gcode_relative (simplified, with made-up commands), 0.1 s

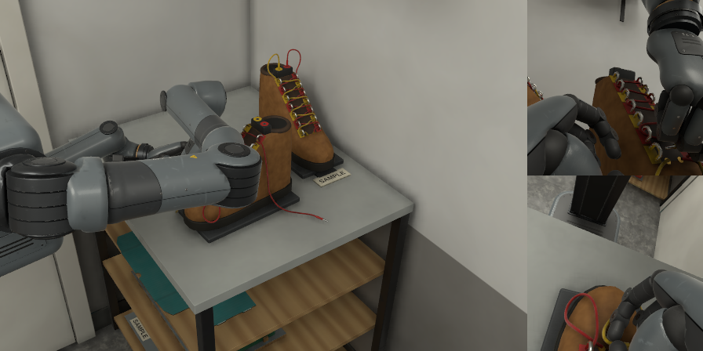R 523 25 101, 43 -20 -88, -80 37 -47, 0, tips 17 38 107, 24 52 109, 6 45 63, -13 42 57. L 538 105 81, 25 -85 -47, -80 9 -59, 3, tips 18 -32 108, 25 -60 109, 6 -44 75, -13 -41 67. Base. Camera -100 -944 951, 51 64 -58, 78 -62 0

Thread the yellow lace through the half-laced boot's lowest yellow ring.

T1 G91 G1 X1.9 Y-0.8 Z0.0 A-0.5 B-0.4 C-0.5 S0.0
